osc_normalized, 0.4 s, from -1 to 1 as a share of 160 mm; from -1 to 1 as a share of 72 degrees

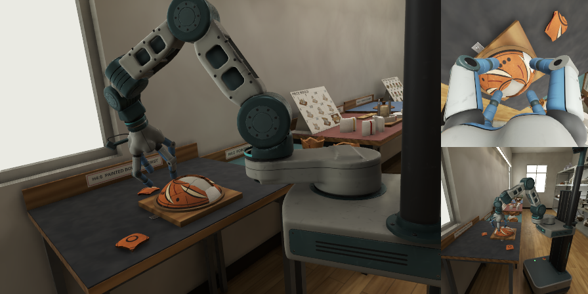R 586 -6 118, -3 -36 -93, -19 -91 36, 86, tips 0 -53 157, 52 0 157, 0 53 157, -53 0 158. Base. Camera -5 677 371, 47 -86 -22, -88 -46 -11

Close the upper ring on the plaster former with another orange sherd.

[0.304, -0.179, -0.089, 0.103, 0.120, 0.438, -0.08, 0.000, 0.000, 0.000, 0.000, 0.000, 0.000, 0.000, 0.000, 0.000, 0.000, 0.000, 0.000, 0.000, 0.000, 0.000]
